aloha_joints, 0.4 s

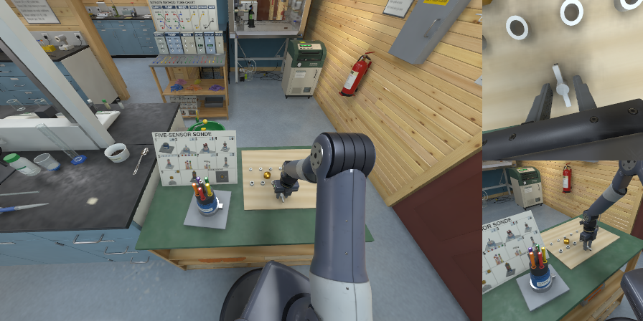R joints -31 57 84 0 39 -7, 472 243 25, 0 0 -100, 61 -79 0, 34. Torso joints 551. Base. Head 33 49. Camera 7 197 774, 56 36 -75, 54 -84 0
[-0.534, 0.997, 1.466, -0.007, 0.678, -0.119, 0.31, 0.551, 0.000, 0.000, 0.000, 0.572, 0.847]

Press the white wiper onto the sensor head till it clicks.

[-0.535, 0.998, 1.464, -0.008, 0.680, -0.117, 0.00, 0.551, 0.000, 0.000, 0.000, 0.570, 0.847]
